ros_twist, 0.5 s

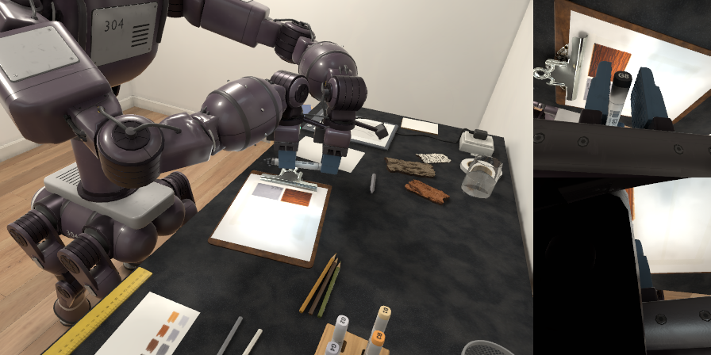R 636 25 113, 7 3 -100, 31 -95 -1, 15. L 730 56 116, -4 -2 -100, 31 -95 0, 23. Camera 897 -666 530, -35 77 -54, 89 44 6

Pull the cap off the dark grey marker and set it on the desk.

right_twist: {linear: {x: -0.009, y: -0.004, z: 0.000}, angular: {x: 0.00, y: 0.00, z: 0.00}}
right_gripper: {position: 0.000}
left_twist: {linear: {x: 0.008, y: 0.002, z: 0.000}, angular: {x: 0.00, y: 0.00, z: 0.00}}
left_gripper: {position: 0.000}
